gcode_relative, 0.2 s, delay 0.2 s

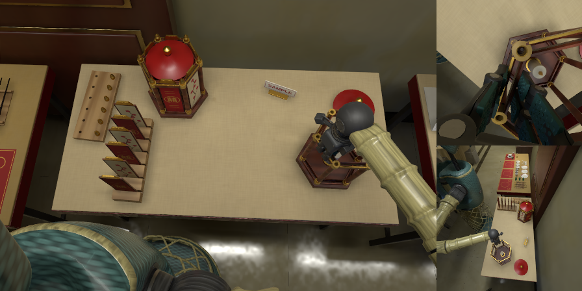R 558 -503 251, 1 0 -100, 63 -78 0, 16. Base. Camera 156 -255 1252, 33 8 -94, 19 -98 -1

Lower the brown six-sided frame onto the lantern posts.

G91 G1 X-0.6 Y-0.2 Z-5.2 A0.0 B0.0 C0.0 S0.0
